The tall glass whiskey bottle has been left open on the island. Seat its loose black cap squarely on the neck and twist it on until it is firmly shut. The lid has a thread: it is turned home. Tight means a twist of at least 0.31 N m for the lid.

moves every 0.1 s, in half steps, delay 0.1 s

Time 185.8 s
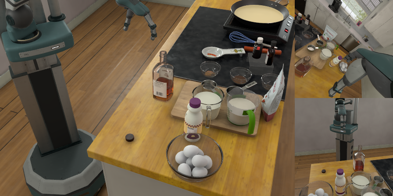C540 R489635502500600500586500450096t515488623i521606624m504606625e386576558

hold
Rm500498500
Ri498500500m500481499
Ri496500500m500456485
Ri495500500m501444462
Rm502457456
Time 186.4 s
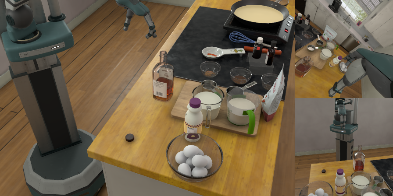C540 R489635502500600500586500450087t515488623i519605624m504574618e386576558

Ri498500500m502480467
Rm501495486
Rm501498493
Rt500501500i499499500m500500495
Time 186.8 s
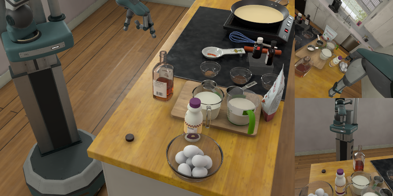C540 R489635502500600500586500450072t515488623i516605624m506543579e386576558

R497510498494492503500t500511501i499489501
R494528494484478507500t500514501
R491552488471462511500t500515501i500485501
R484574484460448514500t500513500i500487500
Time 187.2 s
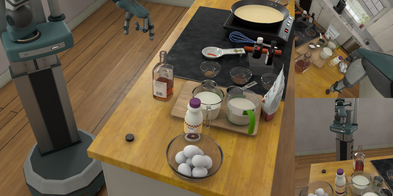C540 R488639501497600492591500459055t515499624i515595625m506543574e386576558

R478596478452444512500t500513500i500487500
R472614472445446508500t500507500i500496500
R469626466442452504500t501521498i502482498m500500498
R470630464443460500500t500505500i501493500m500500499
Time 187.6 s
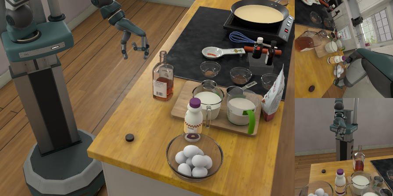C540 R483660494499590456600499497036t515512624i515582625m506543574e386576558

R470630464447470495500t501519497i502478496m500500498
R471628463453480494500t499493501i499507501m500500501
R475626458465490494500
R478624458473496494500
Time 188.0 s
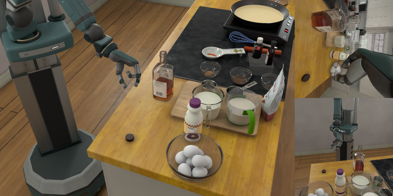C540 R478686486512568428599500517019t515523624i516570625m506543573e392581551

R483614458483500497500t500495500m500500501
R486600460492504498500
R492582466497504498500
R494570471498504499500
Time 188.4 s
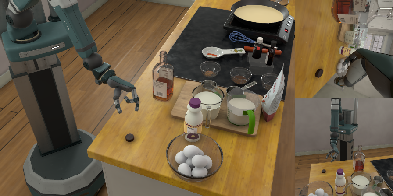C540 R474709477512561421599500516032t515515624i515579626m506543574e404596539

R497554477500504500500
R499538481
R500522488
hold
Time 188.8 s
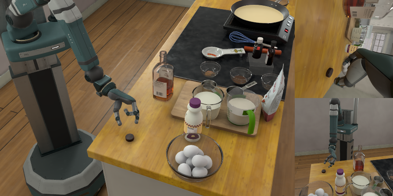C540 R474720472511560421599500513032t515514624i515579626m506543574e409605533

hold
hold
hold
R501510489500502500500t500502500i500499500
R504520477t501510499i501491499m500500499
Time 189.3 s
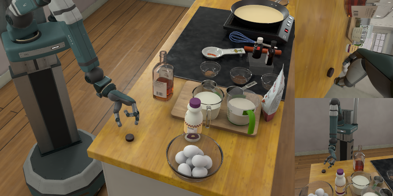C540 R474720472511560421599500513032t515514624i515579626m506543574e409606532

R505526471500504500500t500503500i500496500m500501500
R505530471t501512498i501489498m500500499
R504528477500502500500t499498500i499502500m500500501
R503526483500502500500
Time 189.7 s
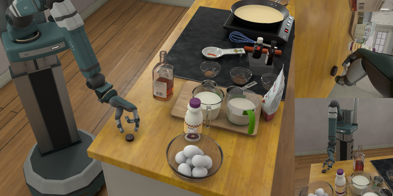C540 R475725467509560421599500511023t516521624i516573625m506544574e410612529

R501520489t499494501
R499514493
R499508497
hold
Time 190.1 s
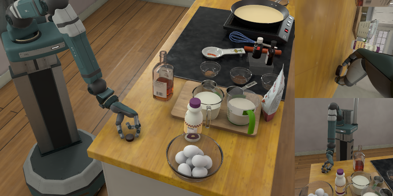C540 R475730464508560421599500510026t515518624i515575625m506544575e412616527

hold
hold
Rt500506500i500496500
hold
Ri500496500
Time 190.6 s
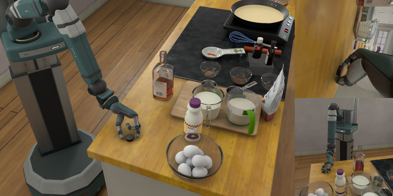C540 R475730464508560420599500510024t515520624i515574625m506544575e412617527

Rt500505500i500496500
Rt500504500i500496500
Rt500504500i500496500
Rt500502499m500500499
Rt501508498i501492498m500500497
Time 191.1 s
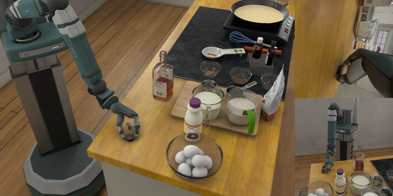C540 R475730464508560420599500510017t515525625i515571625m506544575e412617527

Rt502513497i502487497
Ri502487497m500500497
Rt501515497i501487497m500500497
Ri501486497m500500497
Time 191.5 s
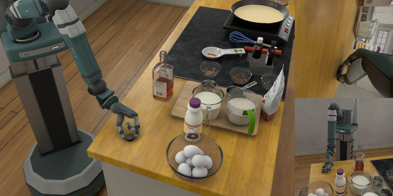C540 R475730464508560420599500510016t515526624i516569625m506544572e412617527

Rm500500497
Rm500500497
hold
R500490500m500500497
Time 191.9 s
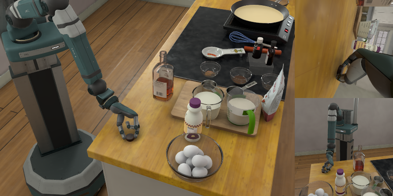C540 R475730464508560420599500510015t515526624i515569625m506544568e412617527

R500474500
R501452503t501514496m500500497
R500430504
R502410508
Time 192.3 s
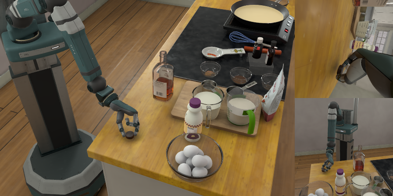C540 R475725464508560420599500510015t515526624i515569625m506544565e410613528

R505396515500498500500m500501499
R509388524500496500500
R513388530500494500500
R516392541500492500500
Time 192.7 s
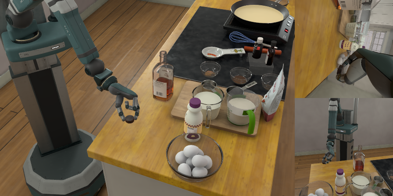C540 R476704467510560421599500512016t515526624i515569625m506544563e403598536

R520398550500490500500
R524406562500488500500
R530414572500486500500
R534426582502484501500
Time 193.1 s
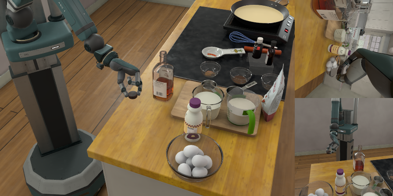C540 R481682478515560421598500519016t515526624i515569625m506545563e395585547

R536438590502484501500
R540450596500482500500
R543462603500480500500
R545474606500480500500
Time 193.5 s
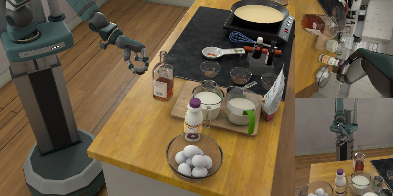C540 R489669496524560424595500531016t515526624i515569625m506545563e390578558

R544484608500478500500
R544490604500480500500
R540498596500482500500
R534504582501484498500
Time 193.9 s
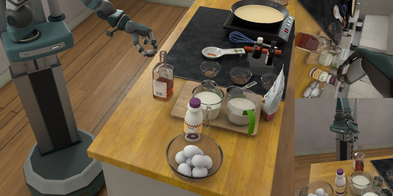C540 R498665517535560428590500545016t515526624i515569625m506545563e389576564

R528508569500486500500
R522506554500490500500
R516504541500492500500
R510504527t500513497i502486496
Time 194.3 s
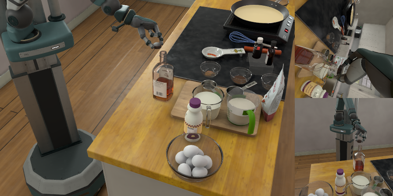C540 R505666532542560432585500553016t515526624i515569625m506545563e392577568

hold
hold
R499500502500500500500
hold
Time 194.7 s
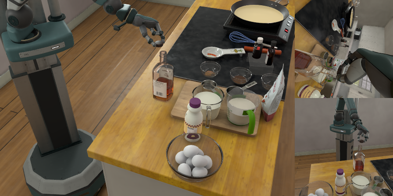C540 R506666535544560433584500555016t514526624i515569625m506545563e393577568

hold
R504500493
R509500484500502500500
R514504476500504500500
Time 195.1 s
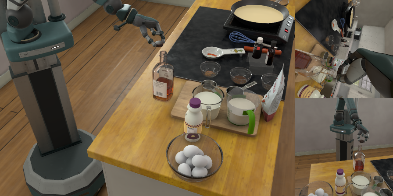C540 R507666534544560433584500555016t514526624i515569625m506545563e393577568

R519506471501504498500
R517510475500504500500
R511514481
R504518489500502500500
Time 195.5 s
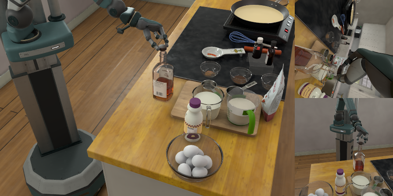C540 R510668529542560432585500552016t514526624i515569625m506545563e396580566

R502520497
R500518500
R500514500
R498508499
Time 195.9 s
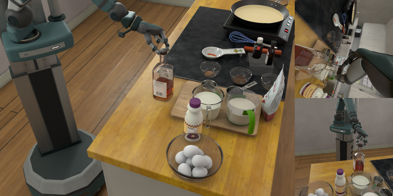C540 R510672528542560432585500552016t514526624i515569625m506545563e399581565

R500504500
hold
hold
R500500500t501511498i501490498
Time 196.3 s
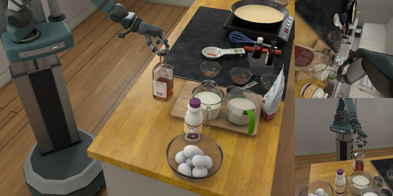C540 R510673528542560432585500552016t514526624i515568625m506545563e400582565

Rt500504499i500497499
Rt500499500i500501500
Rt500497500i500503500
Rt500497500i500503500
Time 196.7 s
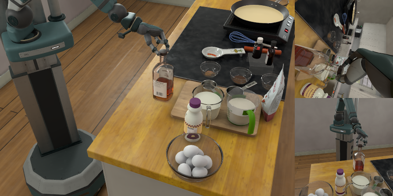C540 R510673528542560432585500552018t514524625i515570625m506545563e400582565

hold
Rt500497500i501500500m500500501
Rt501498500i501500500m500499505
Rm500498507
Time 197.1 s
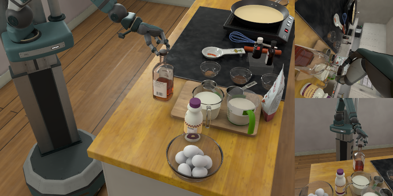C540 R510673528542560432585500552022t514521625i515572625m506545563e400582565

R500498500t501500500i500501500m500499507
R500496500m500500506
R498490499m500501504
R498484499
